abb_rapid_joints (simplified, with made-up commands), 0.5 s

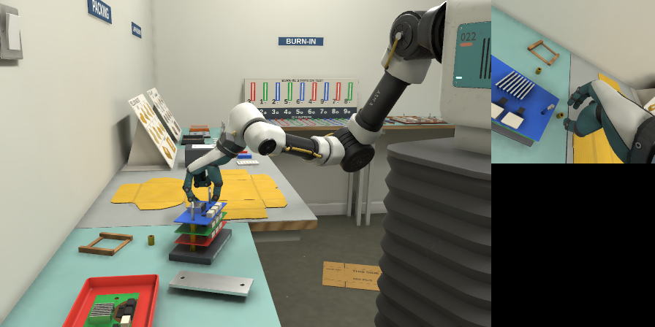R joints -2 34 113 6 -82 50, 422 -431 870, 0 -1 -100, 78 -63 1, 27, tips 15 24 124, 23 66 125, 6 66 125, -10 40 65, -21 39 59. Torso joints 364. Base. Camera 757 499 1190, -42 -88 -22, -90 43 0
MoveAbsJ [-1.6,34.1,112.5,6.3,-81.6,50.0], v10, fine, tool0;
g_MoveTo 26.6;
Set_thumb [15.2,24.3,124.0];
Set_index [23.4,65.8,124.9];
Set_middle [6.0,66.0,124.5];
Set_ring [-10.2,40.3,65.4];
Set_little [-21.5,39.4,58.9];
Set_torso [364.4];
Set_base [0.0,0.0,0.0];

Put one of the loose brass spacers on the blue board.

MoveAbsJ [-2.3,32.5,109.4,4.9,-78.1,49.4], v50, fine, tool0;
g_MoveTo 24.9;
Set_thumb [15.2,26.6,124.7];
Set_index [23.4,66.4,126.0];
Set_middle [6.0,67.0,125.3];
Set_ring [-9.9,40.3,66.2];
Set_little [-21.1,39.4,59.6];
Set_base [0.1,0.1,0.0];
